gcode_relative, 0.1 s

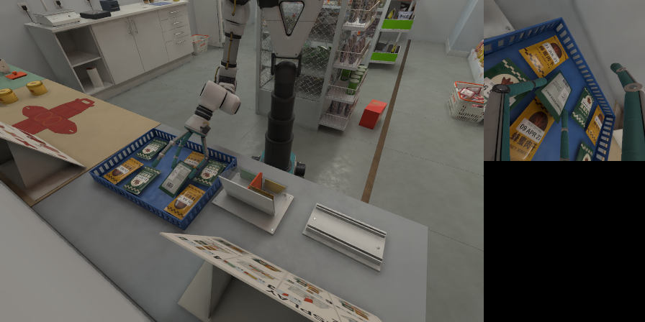R 585 -297 64, 68 -28 -68, 1 -92 39, 126, tips 0 -49 200, 95 55 195, -42 25 200. Base. Camera 1068 83 617, -71 -21 -68, -26 97 -3

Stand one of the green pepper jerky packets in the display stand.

G91 G1 X0.9 Y-2.5 Z4.7 A1.4 B4.3 C0.3 S110.6
